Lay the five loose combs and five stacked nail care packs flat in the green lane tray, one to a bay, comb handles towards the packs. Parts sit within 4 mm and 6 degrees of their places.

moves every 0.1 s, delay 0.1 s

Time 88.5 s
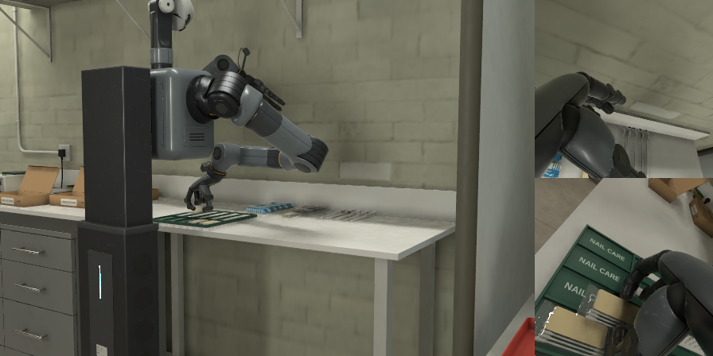C504 R439566743497600496427501568018t517523608i526569609m506545563r486543557e525521672 L507470786572550451465466413096t517513622i529394623m506393625r482393621e392491790

R480505491e479525492
R490503495e489512496
hold
hold
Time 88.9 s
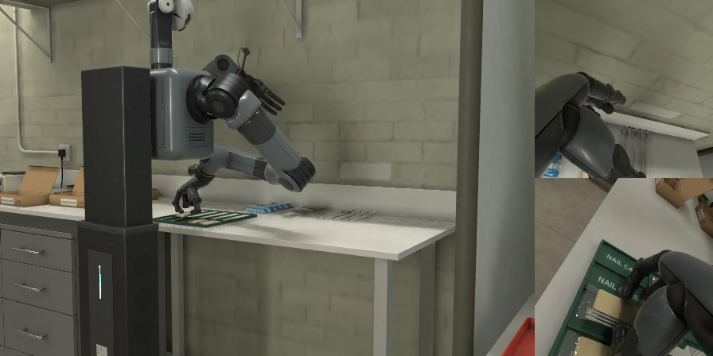C504 R434567740497600496427501568018t517523608i526569609m506545563r486543557e520527670 L507470786572550451465466413096t517513622i529394623m506393625r482393621e392491790

hold
R500505500e497504497
R500510501e493508494
R500511501e492509492
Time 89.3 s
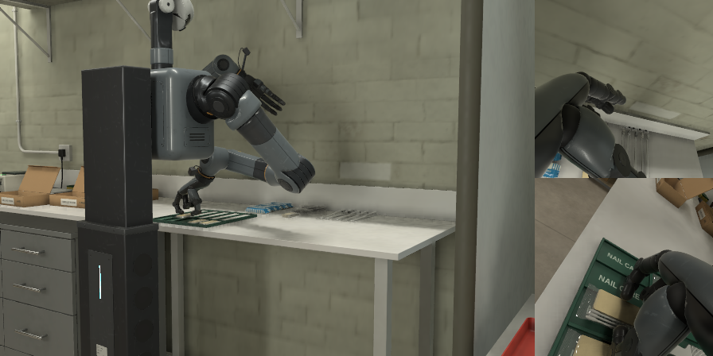C504 R434569740497600496427501568018t517523608i526569609m506545563r486543557e519528669 L507470786572550451465466413096t517513622i529394623m506393625r482393621e392491790

R500510500e493508492
Re495505495
R500502500
hold
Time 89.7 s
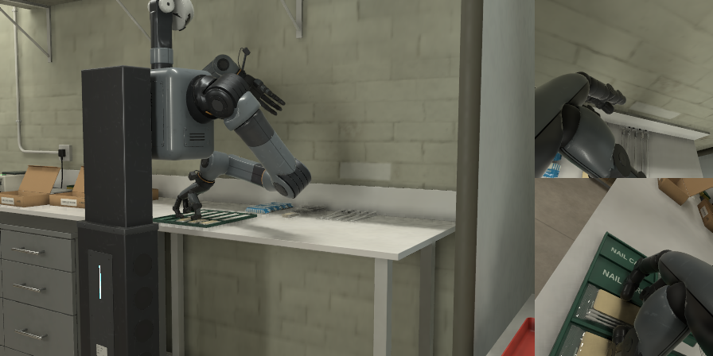C504 R434571740497600496427500568018t517523608i526569609m506545563r486543557e516531666 L507470786572550451465466413096t517513622i529394623m506393625r482393621e392491790

hold
R500500500
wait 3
Rt501505498i500495498
R500501500t500501500i500499500e497503497
Rt500499500i500501500e495505496
Rt500498500i500502500
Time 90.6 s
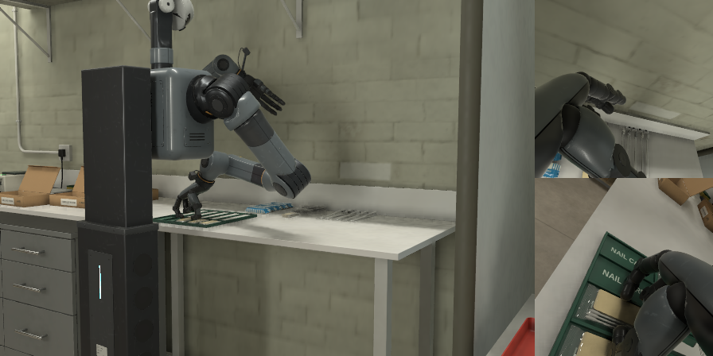C504 R434571741497600496427500568018t517523608i526569609m506545563r486543557e516532666 L507470786572550451465466413096t517513622i529394623m506393625r482393621e392491790

Rt500497500i500503500
Rt500497500
Ri500503500
Rt500498500
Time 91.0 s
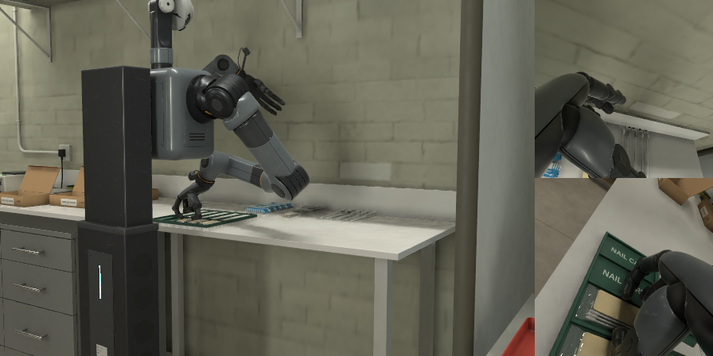C504 R434572741497600496427500568022t517520608i526571609m506545563r486543557e515532665 L507470786572550451465466413096t517513622i529394623m506393625r482393621e392491790

R500499500
R500495500t500499501e497503498
R502490500502499500500i500501501m500500501e494505493
R505487502506499502500t500501500m500499505r500499505e494508484
R512486505511500503500i500499500m500500506e498506475
